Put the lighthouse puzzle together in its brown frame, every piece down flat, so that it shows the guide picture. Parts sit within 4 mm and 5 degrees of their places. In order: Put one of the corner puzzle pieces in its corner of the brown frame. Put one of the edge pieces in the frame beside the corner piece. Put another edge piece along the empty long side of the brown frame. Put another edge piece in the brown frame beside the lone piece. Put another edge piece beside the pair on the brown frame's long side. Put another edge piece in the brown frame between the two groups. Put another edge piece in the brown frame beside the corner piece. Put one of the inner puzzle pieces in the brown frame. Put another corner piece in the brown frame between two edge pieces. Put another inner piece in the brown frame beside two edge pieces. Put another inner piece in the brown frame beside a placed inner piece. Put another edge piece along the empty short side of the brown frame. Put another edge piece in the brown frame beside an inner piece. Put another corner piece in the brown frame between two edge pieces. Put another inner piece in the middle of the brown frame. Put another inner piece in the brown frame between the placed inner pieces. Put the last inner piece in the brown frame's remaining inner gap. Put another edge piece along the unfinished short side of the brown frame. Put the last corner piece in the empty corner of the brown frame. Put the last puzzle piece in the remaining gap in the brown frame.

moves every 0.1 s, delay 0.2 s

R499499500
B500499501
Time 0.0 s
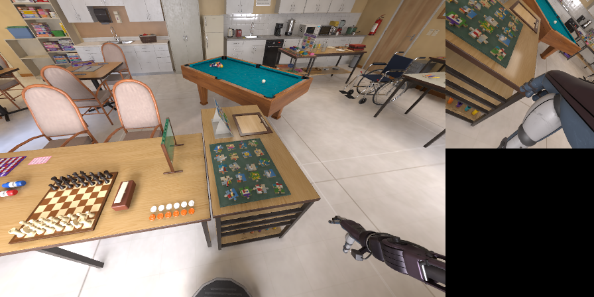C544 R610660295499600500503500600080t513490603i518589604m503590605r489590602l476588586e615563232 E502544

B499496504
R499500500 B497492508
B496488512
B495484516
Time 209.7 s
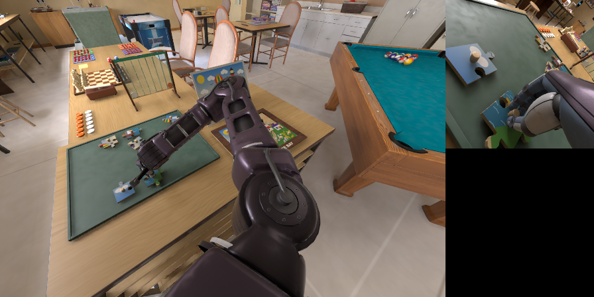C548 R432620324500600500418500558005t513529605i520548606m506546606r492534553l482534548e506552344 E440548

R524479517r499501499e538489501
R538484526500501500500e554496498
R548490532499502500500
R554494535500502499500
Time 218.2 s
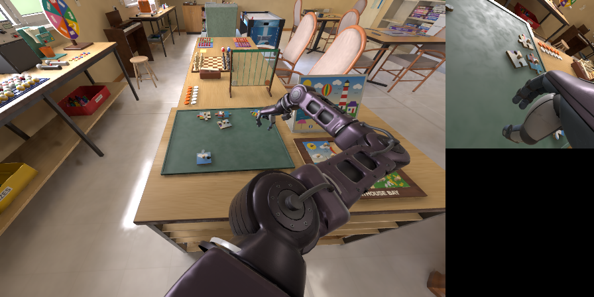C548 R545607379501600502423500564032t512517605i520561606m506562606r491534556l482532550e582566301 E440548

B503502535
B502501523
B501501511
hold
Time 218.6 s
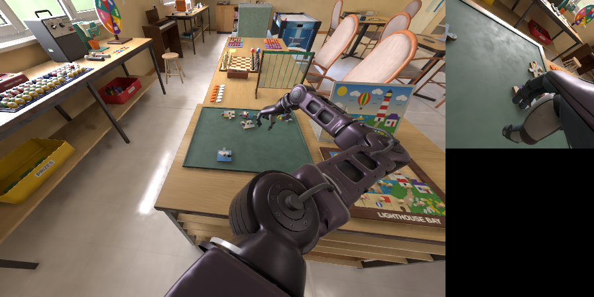C548 R545607379502600502423500564032t512517605i520561606m506562606r491534556l482532550e582566301 E440548

hold
hold
hold
R494500507500505500500
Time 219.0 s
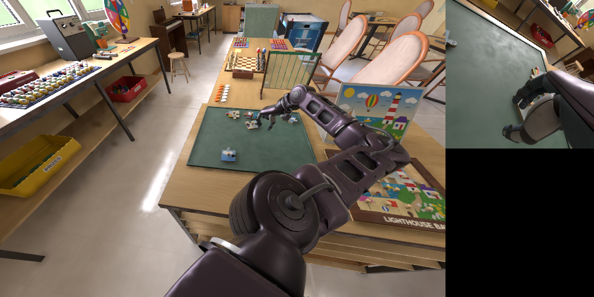C548 R545607379501600502423500564032t512517605i520561606m506562606r491534556l482532550e582566302 E440548

R488501516500511500500
R479503529500521500500
R471504541500530501500
R466505548500535501500e472487541
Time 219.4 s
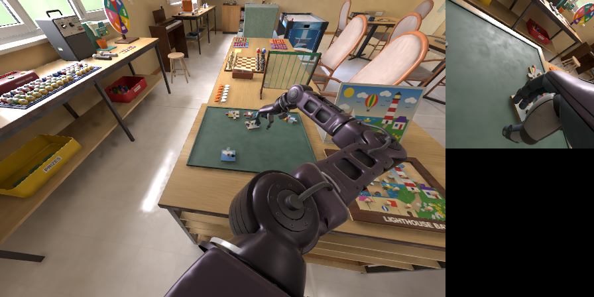C548 R543607382501600502428500569032t512517605i520561606m506562606r491534556l482532550e581565304 E440548

R465505550500536501500e462489547
R465505551501537500500e453490548
R465504551501537500500
R468503546501534500500
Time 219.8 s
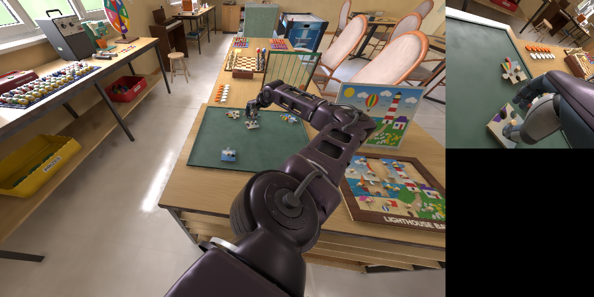C548 R531610401500600499466501594032t512517605i520561606m506562606r491534556l482532550e570560320 E440548

R472503540501530499500
R479502529501522499500
R486500518501514500500
R494499508501507500500
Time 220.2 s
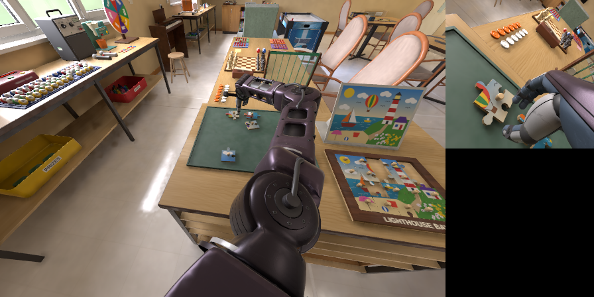C548 R518612420500600499513501599032t512517605i520561606m506562606r491534556l482532550e546555337 E440548

hold
hold
hold
hold
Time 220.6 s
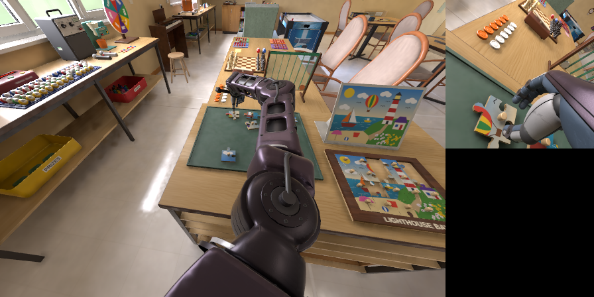C548 R514612425500600500526501597032t512517605i520561606m506562606r491534556l482532550e536554341 E440548

hold
hold
R501499498
hold
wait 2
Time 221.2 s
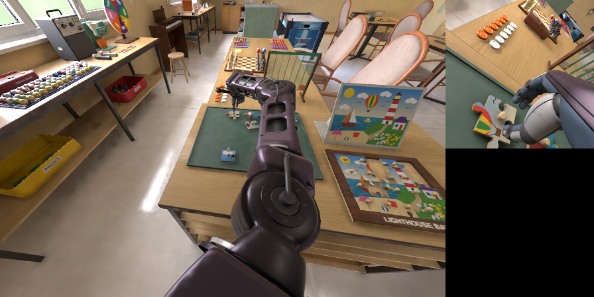C548 R515612425500600500526500597032t512517605i520561606m506562606r491534556l482532550e536554341 E440548

R499506500t500506500i500494500m500494500
R498512501
R497515501t500506500i500494500m500494500
R498515500t500505500i500494500m500494500
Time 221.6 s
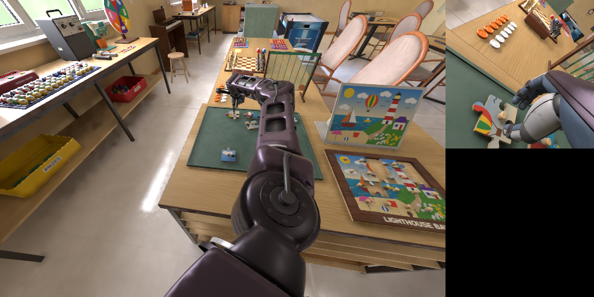C548 R515614425500600500526500597026t513520605i520558606m506559606r491534556l482532550e535554341 E440548

R499513499t500505500i500494500m500494500
R500509499t500505500i500494500m500494500
Rt500506500i500494500m500494500
Rt500506500i500493500m500494500
